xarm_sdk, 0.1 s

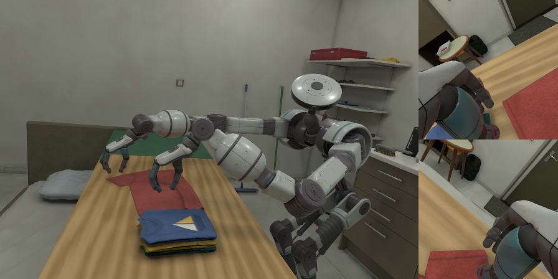R 1122 -187 56, 2 0 -100, 100 0 2, 33, tips 21 31 153, 30 84 154, 6 84 155. L 972 194 126, 1 0 -100, -100 1 -1, 32, tips 21 -32 153, 30 -85 155, 6 -85 154. Base. Camera 1238 1171 551, -38 -90 -22, -92 37 11
right.set_servo_cartesian([1121.8, -187.5, 55.9, 178.7, 0.2, 89.9])
right.set_gripper_position(232)
right.move_thumb(21.3, 31.5, 152.8)
right.move_index(29.7, 84.4, 154.4)
right.move_middle(5.8, 84.3, 154.5)
left.set_servo_cartesian([972.0, 194.0, 125.8, -179.7, 0.2, -90.6])
left.set_gripper_position(231)
left.move_thumb(21.5, -31.8, 153.2)
left.move_index(30.0, -84.5, 154.7)
left.move_middle(6.0, -84.6, 154.2)
base.move(0.0, 0.0, 0.0)

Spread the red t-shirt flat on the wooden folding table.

right.set_servo_cartesian([1121.8, -187.4, 55.8, 178.7, 0.1, 89.9])
right.move_thumb(21.3, 31.0, 152.7)
right.move_index(29.7, 84.8, 154.3)
right.move_middle(5.7, 85.1, 154.7)
left.set_servo_cartesian([996.5, 176.2, 110.8, -179.1, 0.1, -90.6])
left.move_thumb(21.5, -31.9, 153.2)
left.move_index(30.0, -84.8, 154.5)
left.move_middle(5.9, -85.3, 154.3)
base.move(0.0, 0.1, 0.0)
